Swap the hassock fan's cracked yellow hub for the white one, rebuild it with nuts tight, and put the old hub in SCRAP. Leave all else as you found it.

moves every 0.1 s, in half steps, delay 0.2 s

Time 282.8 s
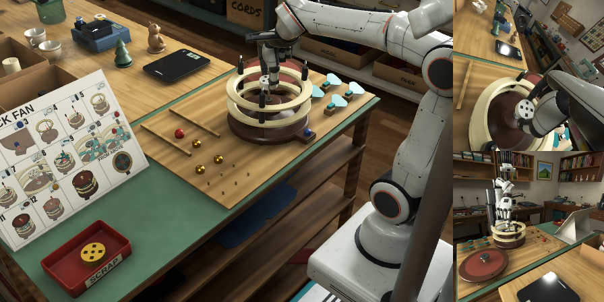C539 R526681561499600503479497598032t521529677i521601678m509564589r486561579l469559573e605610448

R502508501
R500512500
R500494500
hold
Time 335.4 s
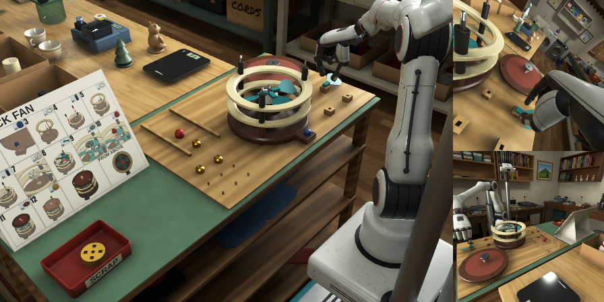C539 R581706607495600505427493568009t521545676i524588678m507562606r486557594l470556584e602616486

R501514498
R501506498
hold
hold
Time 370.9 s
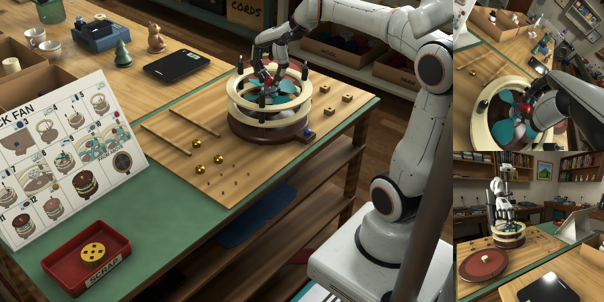C539 R527681560500600500428500569021t521546676i533589677m509587677r486560580l469559573e602610449

R501504502
R499506502
R500506500
R501506498
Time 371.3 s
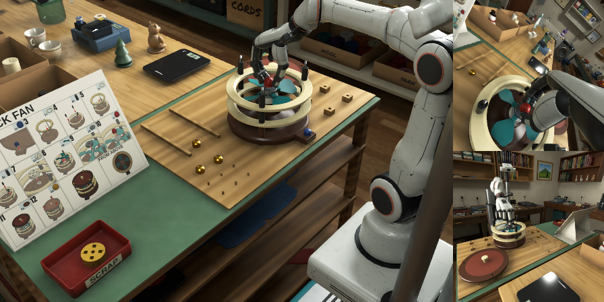C539 R527682561500600500427500569021t521546676i533589677m509587677r486560580l469559573e602610450

R501506498
R500506500
R500498500
hold
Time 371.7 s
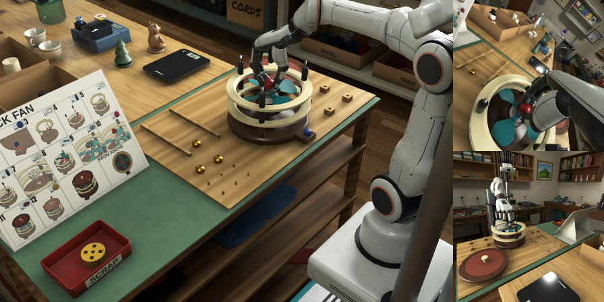C539 R527683561500600500428500569021t521546676i533589677m509587677r486560580l469559573e602610450

hold
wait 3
R501500498500514500500
R501500498500530500500
R501500498500536500500
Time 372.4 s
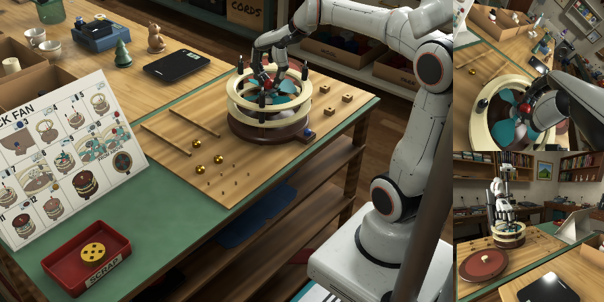C539 R527683561500600500429500570021t521545676i533588677m509587677r486560580l469559573e602610449

R501500498500536500500
R501500498500536500500
R501500498501536498500
R501500498501536498500
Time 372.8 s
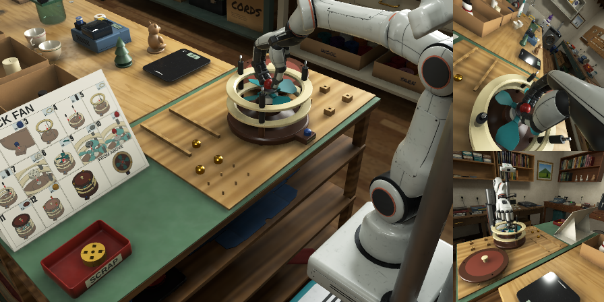C539 R527683561499600500450500587021t521546676i533589677m509587677r486560580l469559573e604610448

R501500498500538500500
R501500498500538500500
R501500498501534498500t501505499i500498500r500501499
R501498498501520498500t500502500i500499500m500499500
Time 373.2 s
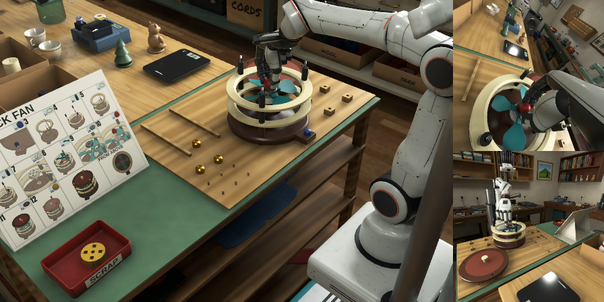C539 R527683561499600500476500597021t521546676i533589677m509587677r486560580l469559573e604610449

Rt500499500i500501500m500501500r500499500
Rt500499500m500501500r500499500
Rt500498500i500502500m500502500
Rt500497500i500502500m500502500
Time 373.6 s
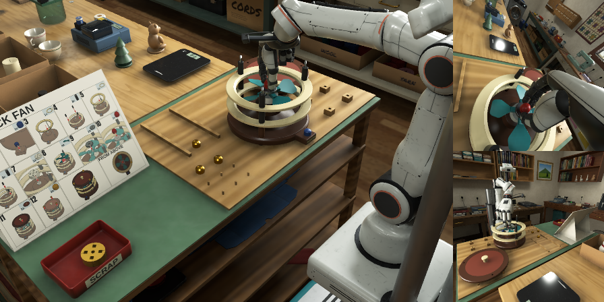C539 R527683560500600500488500599024t520544676i534590678m509589677r486560580l469559573e604610450

Rt500496500i500504500m500504500
hold
Rt501498500i500502500m500504500r500500502l500499502
Rt501498500r500499502
Rt501497500i500501500m500502500r500498508l501497507
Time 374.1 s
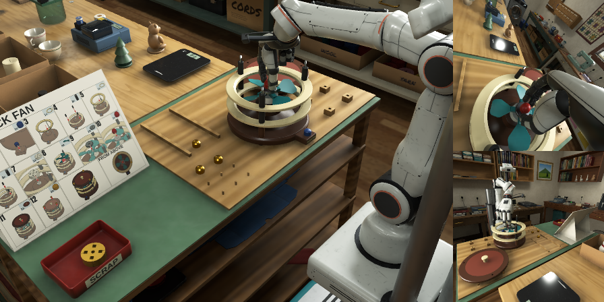C539 R527683560500600500488500599032t520541676i534594678m509593677r486560580l469559573e604610450

Rl501498504
R505498504l501497505
R522500519t500499501r500500503l501498504
R531502530r500500503
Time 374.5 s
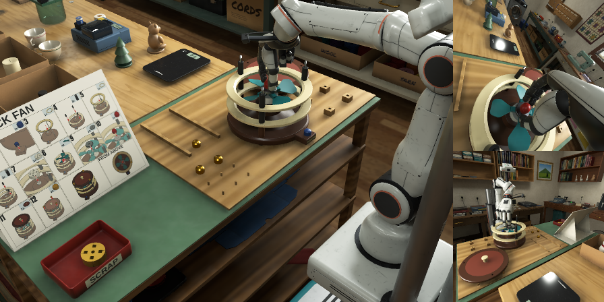C539 R528683561500600500488500599036t521538676i534595678m509595678r486558588l469556579e604610450

R503502520m500501500
R464500502r499500503l500500502
R444500492r499500503l500501502
R443500488t505504499
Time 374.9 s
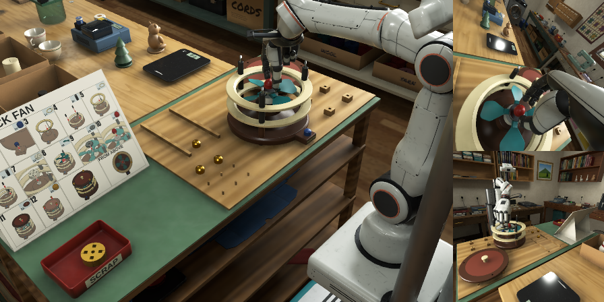C539 R528683565500600500488500599040t517534677i534595678m509596678r486557591l470554582e602610452

R467498470t506507499r500500502
R498500449t502503499
R529498465
R550498492t499499500
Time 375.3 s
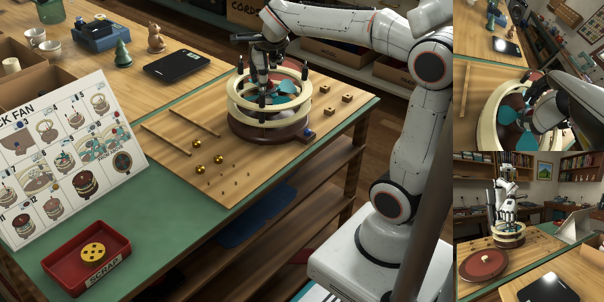C539 R521683558500600501488500599036t522538676i534595678m509596678r486557594l470555584e602610452

R561500505m499494499
R558500508498502499500m499491498
R535500529
R506500545i498492499m500499500
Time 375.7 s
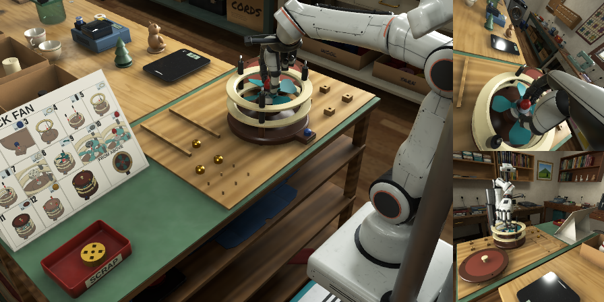C539 R531683558500600501488499599040t522537676i535602679m509596678r486557594l470555584e607611446

R473500534i499497500m500501500
R454500509i500500501
R445500495i500501500m500501500
R445498488t504504500
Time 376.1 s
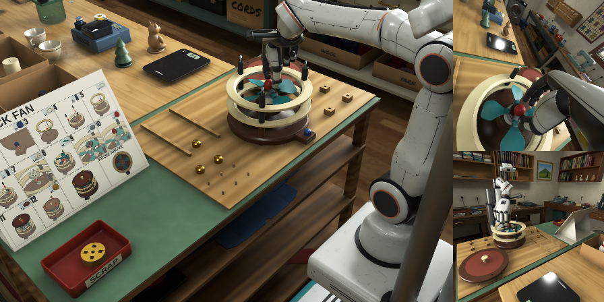C539 R528683564500600499488501599040t517534677i533595678m509595677r486557594l470555584e602610452

R467498470t505507500
R499500452t502503500
R530498463t500501500
R548498491t499499500
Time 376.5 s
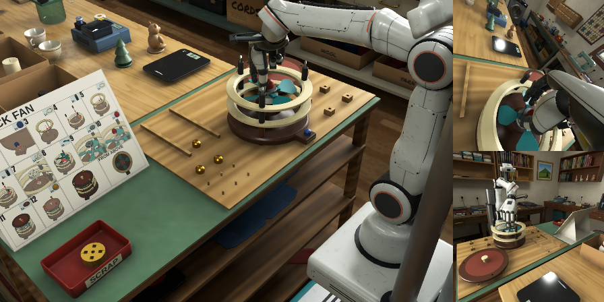C539 R521683558501600501488500599036t522538677i533595678m509595678r486557594l470555584e602610452

R561502505
R558502508m499491498
R538500528m499494499
R507500548i499492499m500499500
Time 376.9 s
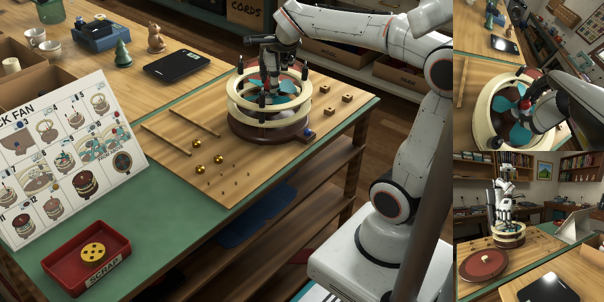C539 R531683558500600501488499599040t522537677i535602679m509596678r486557594l470555584e607611446

R473500534m500501500
R454500508i500499500
R445498495i500501500m500501500
R445498490
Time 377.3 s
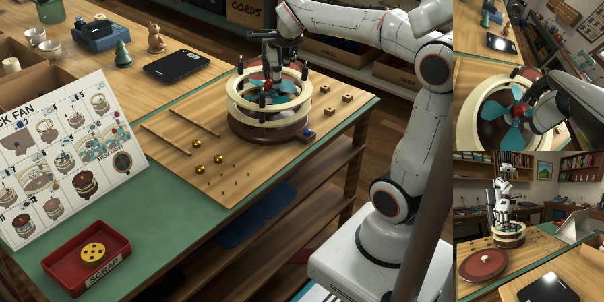C539 R528684564500600499488501599040t517534677i534594678m509595678r486557594l470555584e602610452

R469500470t505507499
R500500450t502503499
R530496463t500501500
R548498491t499499500
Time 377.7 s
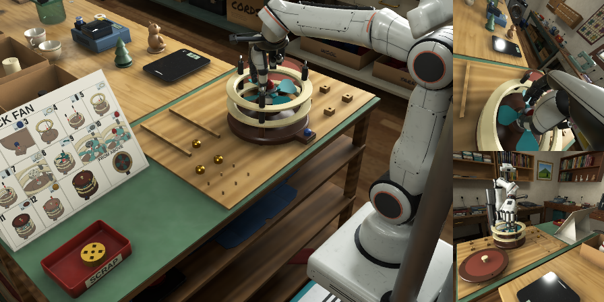C539 R521684558501600501488500599036t522538676i534596678m509595678r486557594l470555584e602610452

R561500505
R560500509m499491498
R535500529m500495498
R507500548i498492499m500499500
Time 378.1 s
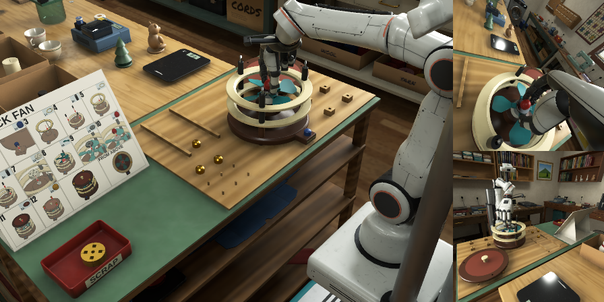C539 R531683558500600501488499599041t521537676i535602679m509596678r486557594l470555584e607611446

R475500535m500501500
R454500508i500499500m500502501
R444498492i501501500
R445498488t505504500
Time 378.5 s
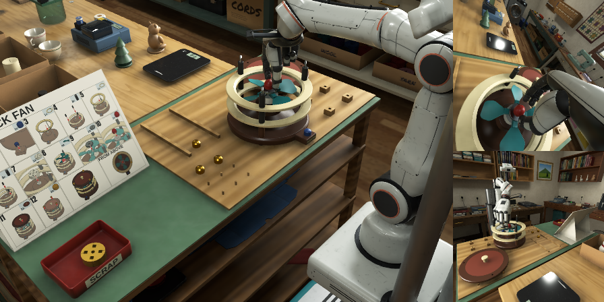C539 R528683564500600499488501599040t517533677i533594678m509595678r486557594l470555584e602610452

R467500470t505507500
R497500451t502503500
R531496465t500501500
R550498492t499499500
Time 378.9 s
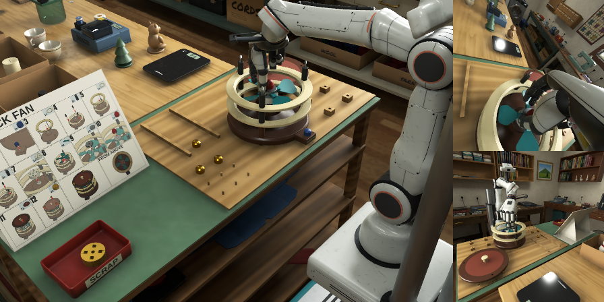C539 R521684558501600501488500599036t522538677i534596678m509596678r486557594l470555584e602610452

R560502503m499494498
R558500508m499491497
R537500530i498494499m500494498
R507502548i498491499m500499500
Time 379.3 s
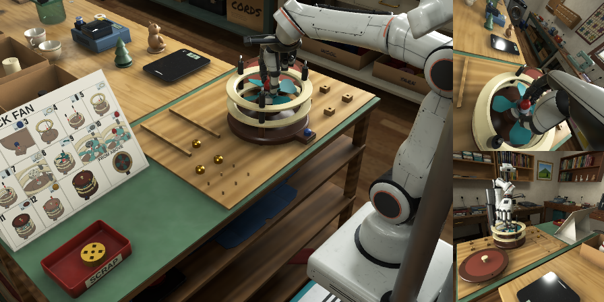C539 R531683558500600501488499599041t521537677i536603679m509596678r486557594l470555584e607611446

R473500534m500501501
R454500508i499500500m500502501
R446498493i500501500
R445498490t505504500
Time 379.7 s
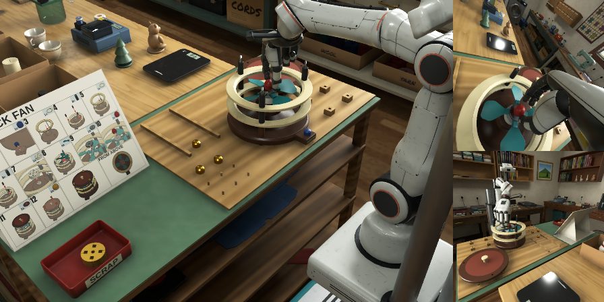C539 R528684564500600499488501599039t517534677i533594678m509595678r486557594l470555584e602610452

R469498470t505506499
R497500451t502503499
R529496465t500501500
R550498492t499499500
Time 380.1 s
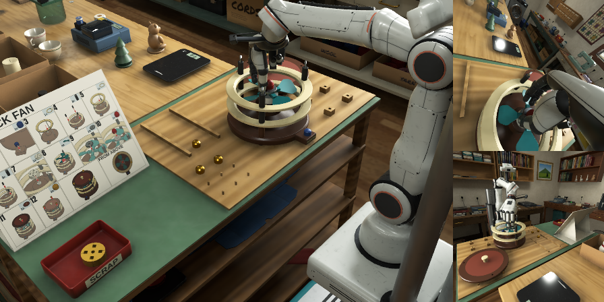C539 R521683558501600501488500599036t522538676i534595678m509596678r486557594l470555584e602610452

R562502503m499494498
R558502508m499491497
R535502529m500494498
R507500548i498491498m500499500
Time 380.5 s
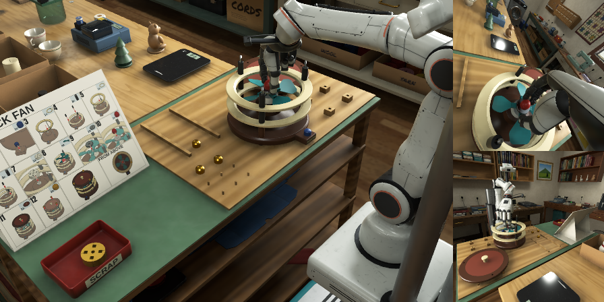C539 R531683558500600501488499599040t522537676i535602679m509596678r486557594l470555584e607611446

R475500535i499497499m500501501
R454500508i500499500m500502501
R446498493i500501500
R445498495t505504500
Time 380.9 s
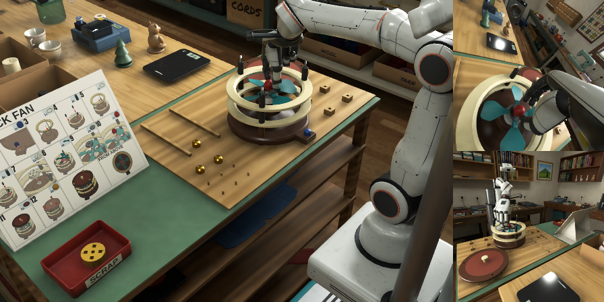C539 R528684564500600499488501599040t517533677i533594678m509595678r486557594l470555584e602610452

R463498498t505507499i500501500
Rt502503500
Rt500501500
Rt499499500
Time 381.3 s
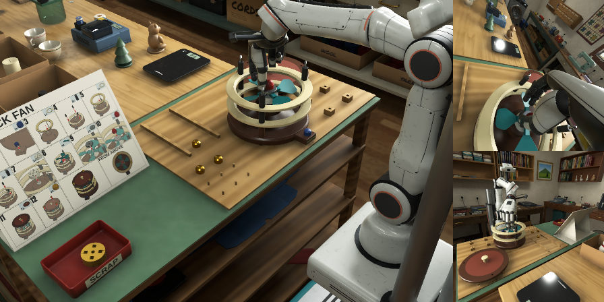C539 R520683564501600500488500599036t522538676i533595678m509595678r486557594l470555584e599610456

R502500494
R504500472
R512498451499500502500
R531496465
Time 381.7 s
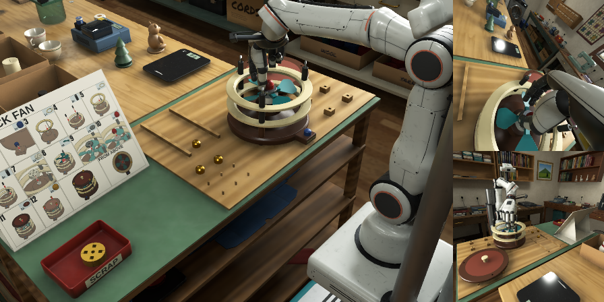C539 R520684561500600500488500599037t521537676i533595678m509595678r486557594l470555584e600610454

R550498492
R561502505m499493498
R556502508498502499500m499490497
R535502529i499494499
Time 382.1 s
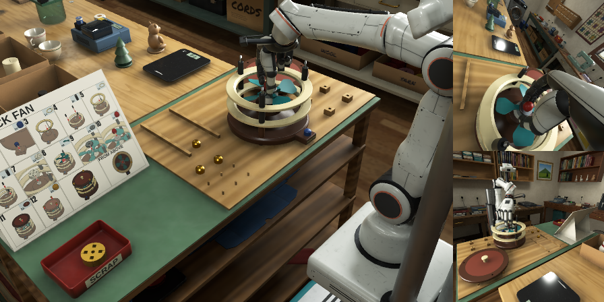C539 R528683558499600501488499599042t521537676i535601679m509599679r486557594l470555584e606611447

R507500548i499491499m500499500
R475498535i500497500m500502501
R454500508
R443498494i500501500
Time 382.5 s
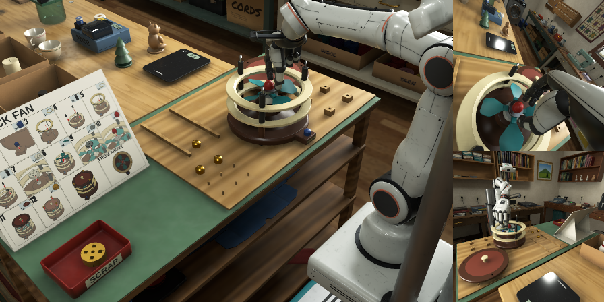C539 R531684564499600499488501599036t521537676i534594678m509594678r486557594l470555584e603610451

R445498490t504504500
R469498470t504506500
R497500451
R529498465
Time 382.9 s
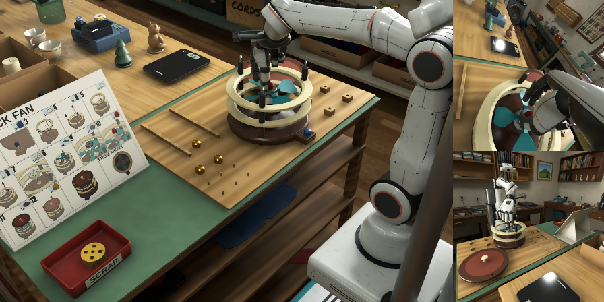C539 R520684561500600500489500599037t521537677i534595678m509596678r486557594l470555584e601610454

R550500492t500499500
R563502504m499494498
R558500508m499490497
R535500529
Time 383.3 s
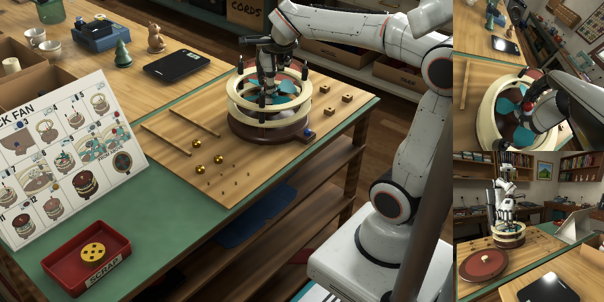C539 R528683558499600501488499599041t522537677i535601679m509599679r486557594l470555584e606611447

R507500548i498491499m500499500
R475500535m500502501
R454500508i500499500
R443498494i500501500
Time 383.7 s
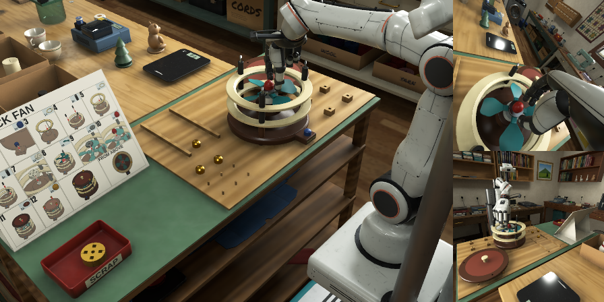C539 R531684564499600499488501599036t522537677i533594678m509595678r486557594l470555584e603610451

R445498490t504504500
R469498470t504506499
R499500452t501503500
R529496465t500501500
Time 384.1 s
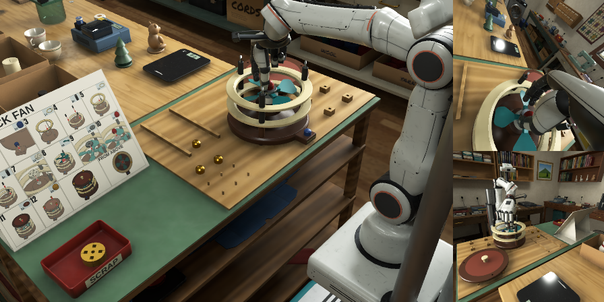C539 R520684561500600500489500599037t522537677i533595678m509596678r486557594l470555584e600610454

R548498491t499499500
R562502503m500493498
R558502508m500490497
R537502530m500494498
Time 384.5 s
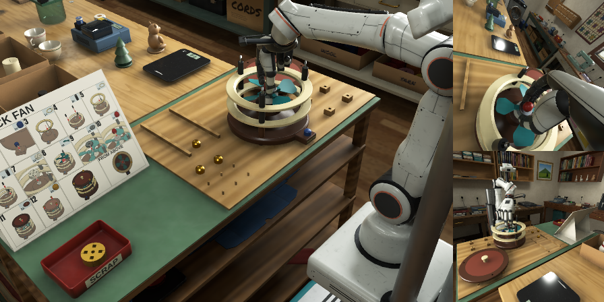C539 R528683558499600501488499599041t522537677i535601679m509599679r486557594l470555584e606611447

R508502546i499491498m500499500
R473500534i500497499m500502500
R454498509i500499500m500502501
R445498495i500501500
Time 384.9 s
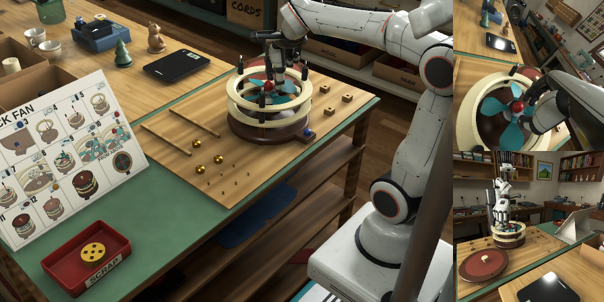C539 R530684564499600499488501599036t521537677i534594678m509594677r486557594l470555584e603610451

R445498488t504504500
R467500470t505507499i500501500
R499500452t502503500
R531496465t500501500
